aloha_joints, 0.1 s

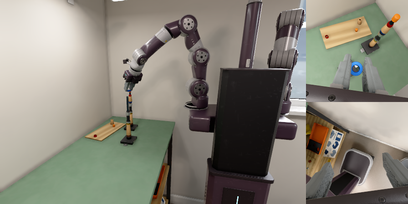R joints 27 -19 20 137 38 44 96, 285 -194 288, 24 36 -90, 51 -84 -19, 94. L joints 104 0 13 116 50 38 89, 70 584 340, 38 46 -80, 77 -64 0, 24. Torso joints 798. Base. Camera -831 231 504, 94 21 -25, 22 -98 0
[1.818, 0.006, 0.223, 2.032, 0.881, 0.671, 1.547, 0.26, 0.463, -0.331, 0.352, 2.397, 0.661, 0.776, 1.680, 1.00, 0.798, 0.000, 0.000, 0.000]

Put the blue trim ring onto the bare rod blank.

[1.907, -0.099, 0.252, 2.154, 0.913, 0.617, 1.539, 0.16, 0.464, -0.331, 0.352, 2.397, 0.662, 0.778, 1.678, 1.00, 0.798, 0.000, 0.000, 0.000]
